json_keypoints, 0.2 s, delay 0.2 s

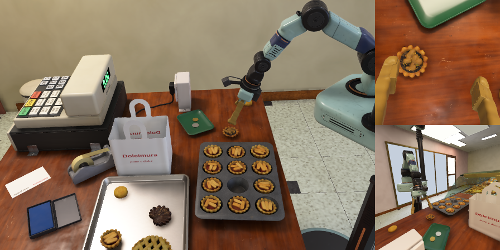R 375 248 72, 30 19 -93, 55 -83 0, 100. Camera -350 971 795, 65 -45 -60, -61 -79 -6
{"arm": {"points": [339.3, 224.8, 184.4, 342.3, 298.1, 72.1, 408.5, 198.0, 72.6]}}

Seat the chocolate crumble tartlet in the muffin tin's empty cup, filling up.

{"arm": {"points": [307.9, 256.6, 184.6, 310.6, 330.1, 72.4, 376.9, 230.1, 72.6]}}
